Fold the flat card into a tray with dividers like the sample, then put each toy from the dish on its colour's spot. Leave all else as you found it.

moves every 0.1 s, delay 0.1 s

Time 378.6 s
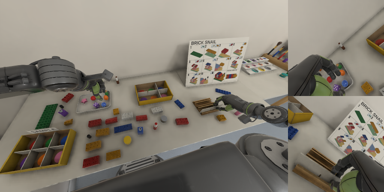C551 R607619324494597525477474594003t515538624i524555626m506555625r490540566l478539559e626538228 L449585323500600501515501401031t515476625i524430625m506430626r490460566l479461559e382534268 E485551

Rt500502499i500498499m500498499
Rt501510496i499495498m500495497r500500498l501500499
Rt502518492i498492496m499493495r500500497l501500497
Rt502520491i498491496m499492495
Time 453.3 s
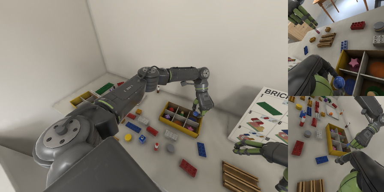C543 R591596267500600500456500590096t515488623i523601626m506606625r490541566l479539560e617568176 L575613335500600501476499597014t516473624i516434625m507455563r490457556l478458551e503557338 E543543

L499499499
L499501499
L497508498499501500500
L496515497e502507499
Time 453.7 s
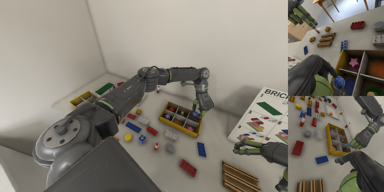C543 R591596267500600500456500590096t515488623i523601626m506606625r490541566l479539560e617568176 L575614335500600501476499597014t516473624i516434625m507455563r490457556l478458551e503557339 E543543

L497522497e503509498
L498524499
L498520499
L499514499
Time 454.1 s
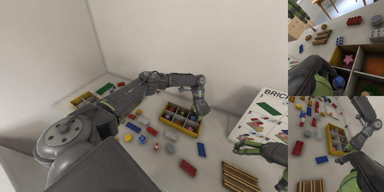C543 R591596267500600500456500590096t515488623i523601626m506606625r490541566l479539560e617568176 L575624334500600500476500597014t516473624i516434625m507455563r490457556l478458551e503562338 E543543

L499507499
hold
hold
hold
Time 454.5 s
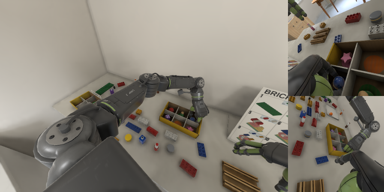C543 R591596267500600500456500590096t515488623i523601626m506606625r490541566l479539560e618568176 L575627334500600500476500597014t516473624i516434625m507455563r490457556l478458550e504564337 E543543

hold
L499500500t500494499i500506499
L499499500t500501500i500501500
L499497500t500502500i500498500
